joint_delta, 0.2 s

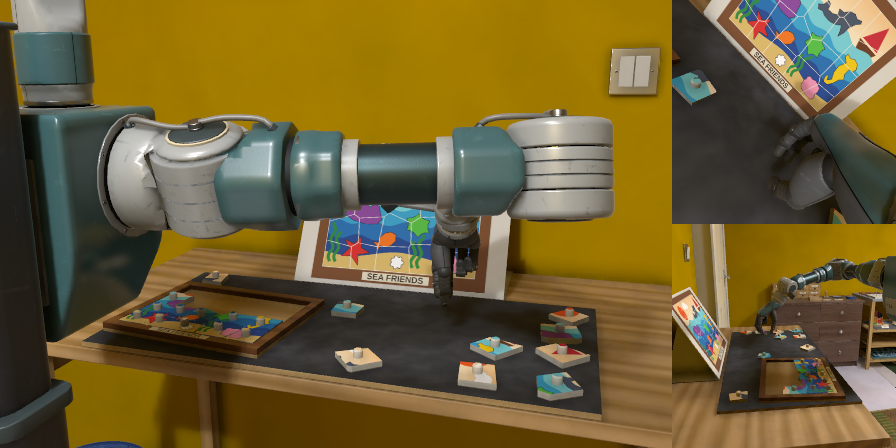R joints 109 82 -121 111 73 -44 25, 507 -337 70, -1 0 -100, 98 19 -1, 24, tips 15 27 124, 24 67 125, 7 66 125, -10 41 66, -21 39 60. Torso joints 604. Base. Camera -539 -505 432, 92 31 -23, 31 -95 -2

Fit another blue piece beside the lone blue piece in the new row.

R490531521405627507301499t500500500i500500500m500500500r500500500l500500500 B500500500
